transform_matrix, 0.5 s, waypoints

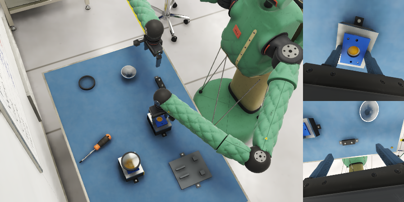R 630 -122 248, 0 0 -100, 0 -100 0, 110. L 715 127 69, 0 0 -100, 100 -9 0, 57. Base. Camera 1253 829 1766, -28 -41 -87, -87 49 5
right matrix: 1.000 -0.001 -0.002 0.630 -0.001 -1.000 -0.001 -0.122 -0.002 0.001 -1.000 0.248; gripper: 0.110
left matrix: 0.094 0.996 0.001 0.715 0.996 -0.094 -0.001 0.127 -0.001 0.001 -1.000 0.069; gripper: 0.057
base: 0.000 0.000 0.000

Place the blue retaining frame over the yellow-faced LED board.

right matrix: 1.000 0.013 -0.002 0.630 0.013 -1.000 -0.002 -0.121 -0.002 0.002 -1.000 0.245
left matrix: 0.094 0.996 -0.001 0.715 0.996 -0.094 -0.001 0.128 -0.001 -0.001 -1.000 0.072; gripper: 0.069
